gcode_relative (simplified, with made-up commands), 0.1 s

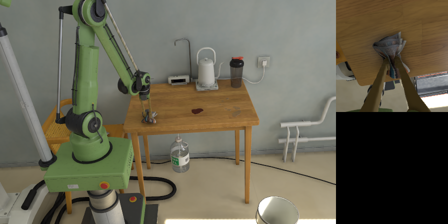R 412 -246 775, 0 -1 -100, 0 -100 1, 10. Camera -1127 -501 1757, 85 7 -53, 3 -100 -9

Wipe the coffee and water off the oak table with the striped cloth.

G91 G1 X-7.6 Y-6.9 Z0.1 A0.0 B0.0 C0.0 S5.5
